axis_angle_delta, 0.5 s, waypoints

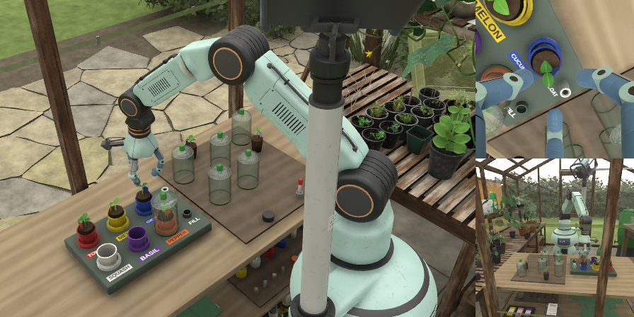R 584 180 167, 10 0 -99, 51 -86 5, 50, tips 0 -33 146, 29 16 147, -28 16 147. Base. Camera -423 753 1076, 58 -55 -60, -68 -73 1

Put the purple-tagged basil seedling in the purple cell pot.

position: 8.9 -18.1 2.5; rotation: -0.12 0.04 0.99 31.0; gripper: 5.0; thumb: 0.0 0.0 0.0; index: 0.0 0.0 0.0; middle: 0.0 0.0 0.0
base: 0.0 0.0 0.0
